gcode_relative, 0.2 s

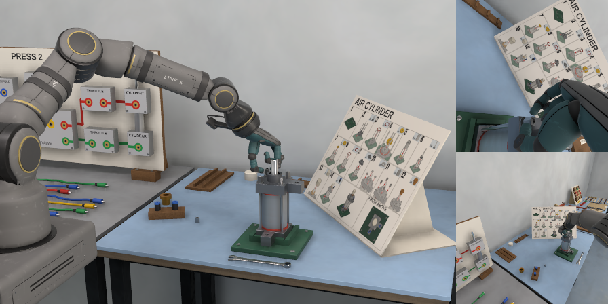R 525 -335 952, -12 -12 -99, 77 -64 -2, 9, tips 15 24 91, 15 54 92, 5 37 55. Base. Camera -849 -770 1414, 90 35 -27, 35 -94 -2

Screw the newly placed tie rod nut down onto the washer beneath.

G91 G1 X-0.3 Y-0.4 Z-2.6 A-0.1 B-0.4 C20.4 S8.7
M100 (index) -0.2 -1.2 -0.1
M100 (middle) 0.0 -0.1 2.5
